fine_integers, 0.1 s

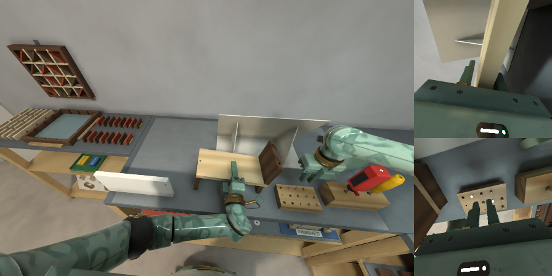R 433 -339 127, 0 0 -100, -1 -100 0, 17. L 475 -68 108, 100 3 0, 0 16 -99, 36. Base. Head 5 46. Camera 130 6 627, 70 6 -72, 8 -100 0
43348,-33928,12656,-31399,95,51,1679,47471,-6833,10766,-10993,12596,-10667,3591,0,0,0,815,7978

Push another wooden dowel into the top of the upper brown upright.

43347,-33550,10606,-31385,90,-36,1679,47465,-6841,10775,-10990,12590,-10672,3591,3,-4,-2,809,7978
